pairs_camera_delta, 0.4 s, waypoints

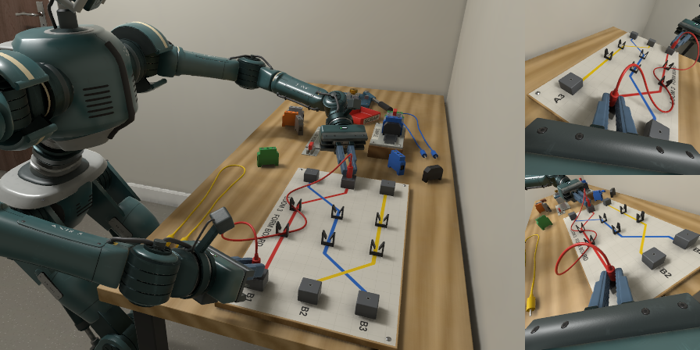R -17 148 694, 58 13 81, 75 29 -59, 12. L 204 -15 1025, 5 81 -58, -100 2 -6, 12. Base. Camera 498, 1 -89 -45

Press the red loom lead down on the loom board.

R: position x=-2 y=+18 z=+10 rotation rx=-0.8 ry=-1.3 rz=+1.6 grip=-12 | L: position x=-1 y=+19 z=+10 rotation rx=+1.9 ry=-0.1 rz=+0.8 grip=-12 | base forward=+0 left=+0 turn_left=+0.0
